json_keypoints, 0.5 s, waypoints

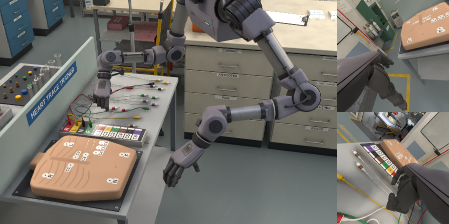R 441 -222 72, 8 1 -100, 39 92 4, 12, tips 15 28 109, 23 65 110, 5 44 74, -11 40 66, -27 38 59. L 329 383 140, 0 0 -100, -100 0 0, 96, tips 15 12 123, 26 -105 124, 5 -106 125, -16 -106 122, -40 -102 103. Base. Camera 736 1254 1044, -32 -77 -56, -92 39 -1
{"right": {"points": [431.5, -223.1, 191.8, 435.2, -236.0, 71.6, 447.6, -207.1, 73.0], "thumb": [15.2, 28.2, 108.8], "index": [22.6, 65.4, 109.6], "middle": [5.0, 44.0, 74.4], "ring": [-11.3, 39.7, 65.9], "little": [-27.1, 37.7, 59.2]}, "left": {"points": [328.5, 382.8, 260.5, 270.6, 382.8, 140.5, 386.6, 382.7, 140.5], "thumb": [15.0, 12.0, 123.1], "index": [25.9, -105.4, 124.4], "middle": [5.0, -106.2, 125.3], "ring": [-16.1, -106.3, 121.7], "little": [-39.7, -102.0, 103.2]}, "base": [0.0, 0.0, 0.000]}

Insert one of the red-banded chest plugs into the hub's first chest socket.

{"right": {"points": [437.4, -266.0, 165.9, 394.8, -271.7, 52.8, 407.2, -243.5, 50.9], "thumb": [15.0, 27.7, 109.0], "index": [22.5, 65.4, 109.6], "middle": [5.0, 43.9, 74.9], "ring": [-11.2, 39.7, 65.8], "little": [-27.4, 38.0, 58.6]}, "left": {"points": [328.6, 382.9, 260.4, 270.6, 382.9, 140.4, 386.6, 382.9, 140.4]}, "base": [-0.1, -0.1, 0.000]}
